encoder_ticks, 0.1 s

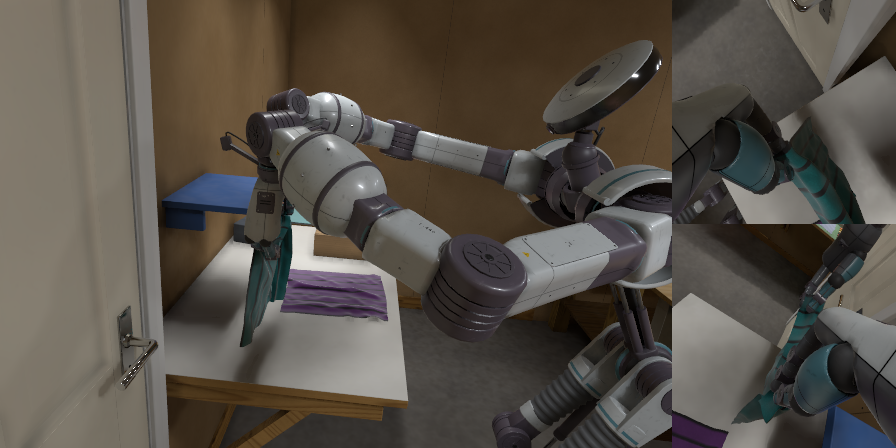R joints 122 28 -81 76 111 -81 -40, 797 -21 1167, 0 -14 -99, 1 99 -14, 0, tips 20 50 153, 30 60 154, 5 61 154. L joints 111 41 -65 85 88 -108 134, 803 183 1143, 0 -66 -75, 0 -75 66, 0, tips 20 -50 153, 31 -62 155, 5 -62 155. Torso joints 452. Base. Camera 620 1102 1509, 4 -95 -32, -100 -7 7
3433,2363,1131,2909,3306,1129,1589,0,20,50,153,30,60,154,5,61,154,3309,2509,1304,3017,3044,822,3570,0,20,-50,153,31,-62,155,5,-62,155,452,0,0,2048

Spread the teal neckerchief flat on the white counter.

3443,2351,1115,2897,3291,1111,1590,1,25,80,140,29,42,145,7,51,149,3318,2515,1274,3019,3054,848,3571,0,25,-78,141,28,-42,146,7,-51,149,450,0,0,2048
